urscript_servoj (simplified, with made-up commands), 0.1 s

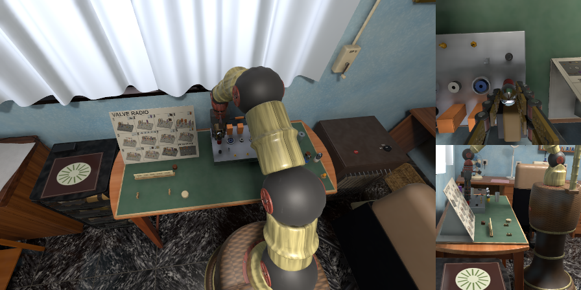R joints -1 30 30 75 0 44 8, 678 17 134, 0 0 -100, 11 99 0, 29. Torso joints 263. Base. Camera 45 175 959, 56 -13 -82, -23 -97 0
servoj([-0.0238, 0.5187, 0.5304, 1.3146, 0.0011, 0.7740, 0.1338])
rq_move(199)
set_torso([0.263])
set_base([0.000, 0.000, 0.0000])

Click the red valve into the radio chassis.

servoj([-0.0222, 0.5334, 0.5369, 1.3103, 0.0023, 0.7600, 0.1313])
rq_move(215)
set_base([0.000, 0.000, 0.0001])
